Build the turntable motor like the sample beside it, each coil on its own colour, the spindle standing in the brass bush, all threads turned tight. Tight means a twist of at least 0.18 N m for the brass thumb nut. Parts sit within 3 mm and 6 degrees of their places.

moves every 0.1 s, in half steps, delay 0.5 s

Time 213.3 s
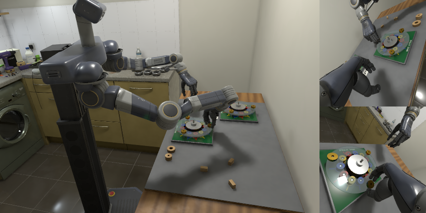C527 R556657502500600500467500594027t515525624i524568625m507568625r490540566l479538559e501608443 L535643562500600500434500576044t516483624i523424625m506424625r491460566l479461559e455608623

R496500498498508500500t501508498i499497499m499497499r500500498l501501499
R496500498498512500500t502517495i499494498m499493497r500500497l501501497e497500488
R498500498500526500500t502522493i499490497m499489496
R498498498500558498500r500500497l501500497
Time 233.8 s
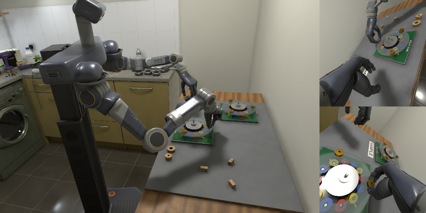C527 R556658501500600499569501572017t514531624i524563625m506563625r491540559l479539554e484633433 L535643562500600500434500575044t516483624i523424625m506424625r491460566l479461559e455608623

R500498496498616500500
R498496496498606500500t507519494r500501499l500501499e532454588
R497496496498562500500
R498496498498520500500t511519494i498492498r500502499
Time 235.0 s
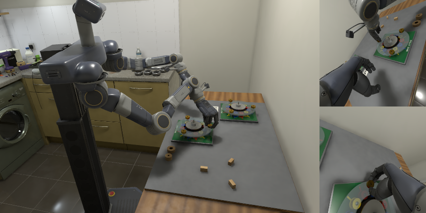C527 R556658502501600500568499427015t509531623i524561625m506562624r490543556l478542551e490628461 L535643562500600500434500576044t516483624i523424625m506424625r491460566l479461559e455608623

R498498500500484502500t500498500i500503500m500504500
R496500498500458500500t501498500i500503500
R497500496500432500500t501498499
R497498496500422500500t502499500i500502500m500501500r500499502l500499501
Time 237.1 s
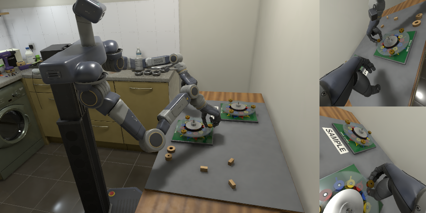C527 R556658502500600500599500514022t515528624i524564625m506564625r490541566l478539560e483635441 L535643562500600500434500576044t516483624i523424625m506424625r491460566l479461559e455608623

R496498500500520500500t504529489i498487495m499488494l501500497
R498498500500560500500i498486495m499487495r500500497l501500497
R500498498500596500500t506530488i497484494m499485493r500500497e530474568
R498498498500612500500t509534485i496483493m500483492r500500497l500500498
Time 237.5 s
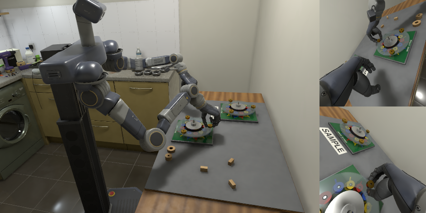C527 R556658502500600500600500509019t514528624i524562625m506562625r490541566l478539560e483635442 L535643562500600500434500576044t516483624i523424625m506424625r491460566l479461559e455608623

R498498498498604500500t512537483i496483493m499481491r500500497l500500498
R497498496498562500500t513536483m499480490l500500498
R495496493500522500500t515534484i497485494r500501497l500501498
Rt516532485m501481490l500501498
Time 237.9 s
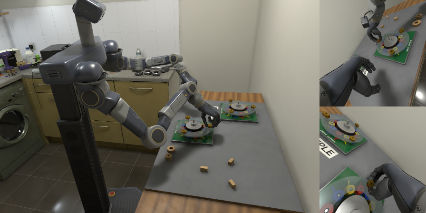C527 R556658502499600500595501468016t509531623i525560625m506562625r490541562l479539556e487633450 L535643562500600500434500576044t516483624i523424625m506424625r491460566l479461559e455608623

Rt516531487i496486495m500481491l500501498
Rt511521492i497491496m500487494
R497498494500498500500t502506499i499497499m501496499l500500501
R498498496500496500500t499499500i500500499m500501500r500500501
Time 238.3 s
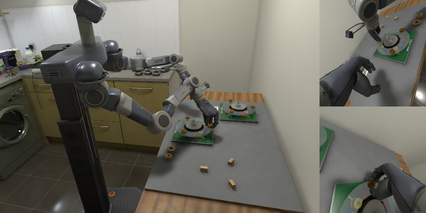C527 R556658502500600500568500427013t507533623i525559624m505563625r490541559l479540553e490628462 L535643562499600500434500575044t516483624i523424625m506424625r491460566l479461559e455608623

R497498496500496500500t499498500i500502500m500503500
R497498496500494500500t500498500i500503500m500504500
Rt500496500i499504500m500504500
R498494496502494500500t504486500i500513500m500512500r500500502l501499502
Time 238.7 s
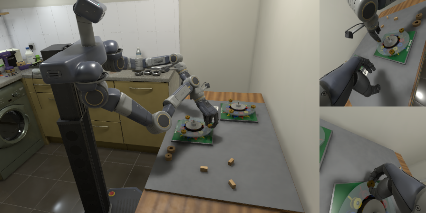C527 R556658502500600500569500427015t509532623i525560625m506563625r490541557l478541552e490628462 L535643562500600500434500576044t516483624i523424625m506424625r491460566l479461559e455608623

R498474496t505488501i498514500m501509500l500499504
R493452489500492500500t505492501i499509501r500499506
R484432466500476500500t503498501l500500503e509494457
R477422441500458500500t502500500r500499505
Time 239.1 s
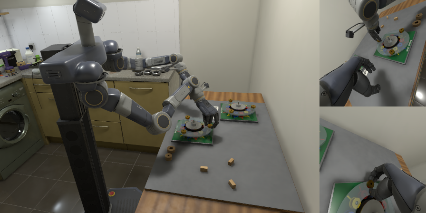C527 R556658502500600499571500429022t508529623i526564625m506567625r490541558l478541553e490628461 L535643562500600500434500576044t516483624i523424625m506424625r491460566l479461559e455608623

R469434422500444500500l500500502
R464454415500436500500t501500500i499500500
R464468413500434500500l500500501
R464476413500434502500l501500501
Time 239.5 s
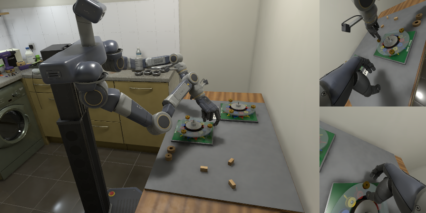C527 R555648499500600500577500437044t513517624i524577626m506576625r491540564l478539557e491627456 L535643562500600500434500576044t516483624i523424625m506424625r491460566l479461559e455608623

R464484413500434502500e445522419
R464490413500434500500e442518427
R464494413500436500500
R465498419500440500500
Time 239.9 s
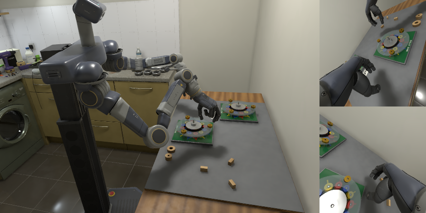C527 R549638483500600500596500472044t514517624i524576626m506576625r491540566l478539559e487631441 L535643562500600500434500576044t516483624i523424625m506424625r491460566l479461559e455608623

R473502436500452500500
R483504458500466500500
R490502481
hold
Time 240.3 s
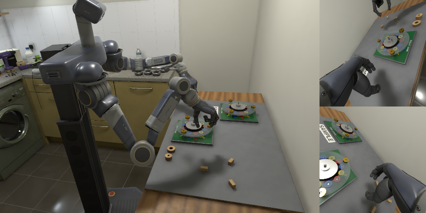C527 R540635462500600500596500527044t515517624i523576626m506576625r491540566l479539560e472638420 L535643562500600500434500576044t516483624i523424625m506424625r491460566l479461559e455608623

hold
R498500500
hold
R498500498500498500500
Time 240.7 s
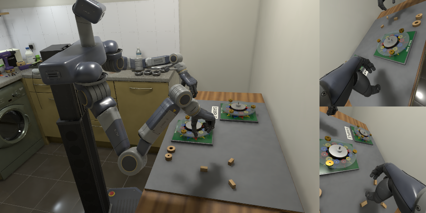C527 R536635452501600500586499551044t515517624i523576626m506576625r491540566l479539560e465639415 L535643562500600500434500576044t516483624i523424625m506424625r491460566l479461559e455608623

R498498500
R498498500
hold
hold
hold
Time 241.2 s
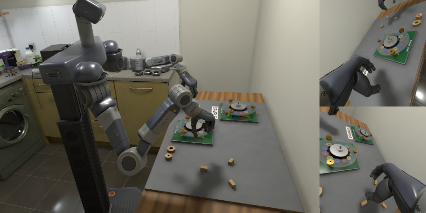C527 R536635452500600500586500551044t515517624i523576626m506576625r491540566l479539560e466639415 L535643562500600500434500576044t516483624i523424625m506424625r491460566l479461559e455608623

hold
hold
hold
hold
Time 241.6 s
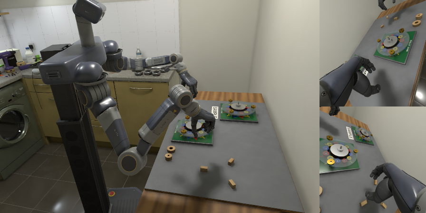C527 R536635452500600500586500552044t515517624i523576626m506576625r491540566l479539560e466639415 L535643562500600500434500576044t516483624i523424625m506424625r491460566l479461559e455608623

hold
hold
hold
hold
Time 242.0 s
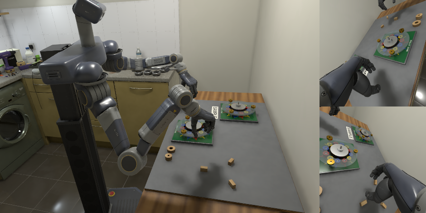C527 R536635452500600500586500552044t515517624i523576626m506576625r491540566l479539560e466639415 L535643562500600500434500576044t516483624i523424625m506424625r491460566l479461559e455608623

done
